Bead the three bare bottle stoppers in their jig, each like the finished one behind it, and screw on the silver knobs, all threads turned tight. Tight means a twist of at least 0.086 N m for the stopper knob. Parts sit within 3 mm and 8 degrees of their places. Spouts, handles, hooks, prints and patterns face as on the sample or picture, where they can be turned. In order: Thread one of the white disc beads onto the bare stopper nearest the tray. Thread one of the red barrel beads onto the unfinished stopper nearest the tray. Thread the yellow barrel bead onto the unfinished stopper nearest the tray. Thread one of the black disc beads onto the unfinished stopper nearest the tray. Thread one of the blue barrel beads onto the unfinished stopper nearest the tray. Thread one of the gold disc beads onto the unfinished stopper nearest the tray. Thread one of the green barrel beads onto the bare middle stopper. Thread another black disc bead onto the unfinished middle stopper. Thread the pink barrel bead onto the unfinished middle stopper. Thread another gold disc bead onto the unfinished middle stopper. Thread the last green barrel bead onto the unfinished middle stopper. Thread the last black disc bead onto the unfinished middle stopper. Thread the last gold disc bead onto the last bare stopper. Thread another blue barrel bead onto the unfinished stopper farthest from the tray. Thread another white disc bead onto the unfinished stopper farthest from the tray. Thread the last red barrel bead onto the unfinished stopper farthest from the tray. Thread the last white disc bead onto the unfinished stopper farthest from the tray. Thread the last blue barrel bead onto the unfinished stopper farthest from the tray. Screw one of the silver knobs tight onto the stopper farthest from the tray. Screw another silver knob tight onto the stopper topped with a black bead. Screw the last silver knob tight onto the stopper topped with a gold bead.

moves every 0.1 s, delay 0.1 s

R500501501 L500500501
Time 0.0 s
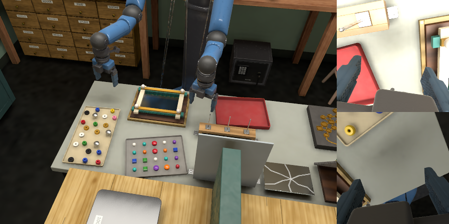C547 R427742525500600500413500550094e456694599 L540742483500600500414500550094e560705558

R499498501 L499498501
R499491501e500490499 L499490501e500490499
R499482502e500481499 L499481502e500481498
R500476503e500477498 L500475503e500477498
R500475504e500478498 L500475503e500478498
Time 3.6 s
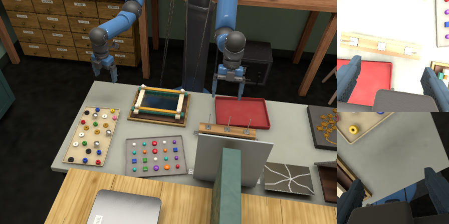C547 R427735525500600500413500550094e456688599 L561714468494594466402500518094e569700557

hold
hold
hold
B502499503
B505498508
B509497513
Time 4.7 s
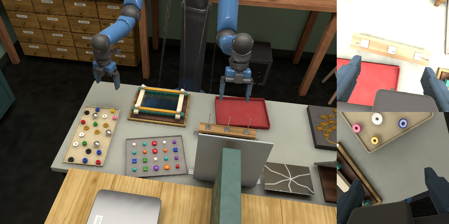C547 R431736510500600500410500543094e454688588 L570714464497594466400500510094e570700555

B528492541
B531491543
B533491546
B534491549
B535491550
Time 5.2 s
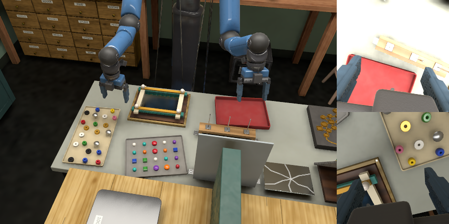C547 R444735485500600500404500527094e454689565 L588713463503594465400500493094e573700552

B534491550
B534491551
B532492551
B531492549
B530492547
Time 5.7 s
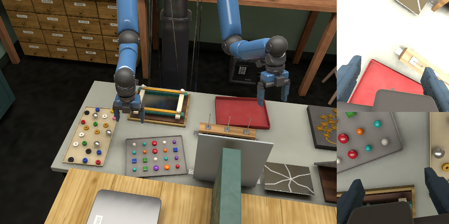C547 R464736455500600500400500508094e459689537 L610714461509594467403500474094e579700547

B528492544
B526492540
B524492536
B522493532
B518495528
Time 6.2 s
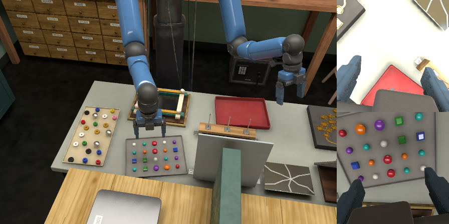C547 R485736434500600500400500492094e467689515 L627714464515594469409501459094e584700544

B514496523
B510497517
B507498511
hold
hold
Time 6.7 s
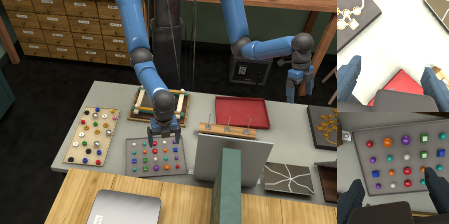C547 R497736426500600500401500484094e472689505 L637714467517594470413500451094e586700543

hold
hold
hold
hold
hold
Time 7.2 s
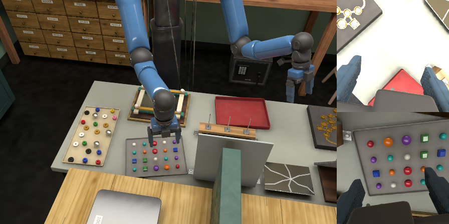C547 R497735426500600500401500484094e472689505 L637714468517594470413500451094e586700543

hold
hold
hold
R494500504500500500460 L505506504502498502500
R486500505500501500460 L511514506504496503500
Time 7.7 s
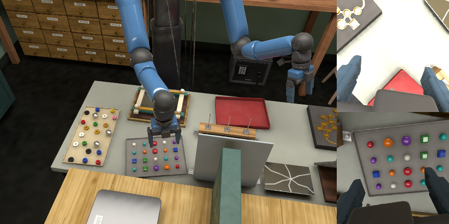C547 R497736426500600500401500484094e472689505 L637714467517594470413500451094e586700543

R476501507500507500460 L517521508507494504500
R467502509500513500500 L521526510509492506500
R461504510500516500460 L522527511509491507500
R460504510499516500470 L522527511508492506500
R460505511500517500500 L522526510508492506500
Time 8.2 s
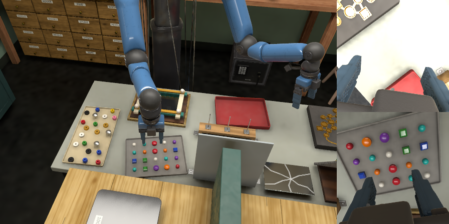C547 R483736429500600500400500500054e466694509 L646725471510598485419500441094e592697540

R460506511500517500500 L521525510508492507500
R460507510500517500500 L518521509507493506500
R460508510500517500500 L513516507505495504500
R460509510500517500500 L506508505502497502500
R460509510500517501500
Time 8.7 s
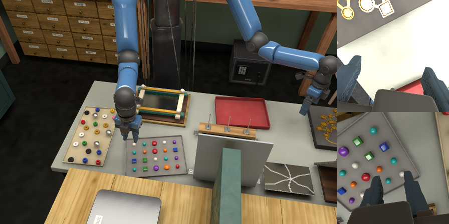C547 R461740434501600500405501532035e456699516 L657738475500600500428500431094e601690536

R460509511500517501500
R460509511500517500500
R461510510500516500500
R461511510500516500500
R462511510500517500500
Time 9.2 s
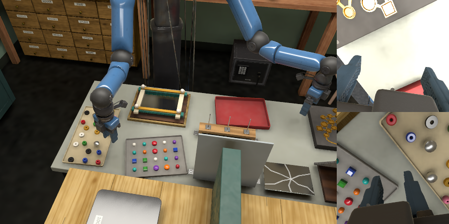C547 R439745440500600500420501560035e449702521 L657738475500600500428500430094e602690536

R462512510500517501500
R461513510500517501500
R461513510500517500500
R462513510500517500500
R462513510500517500500
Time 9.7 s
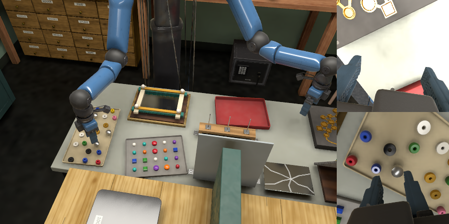C547 R418751444500600500444500583035e442702523 L657738475500600500428500430094e602690536

R464514509500516500500
R467514508500514501500
R475510507500510501500
R484506505500505500500
R493503503499502500500
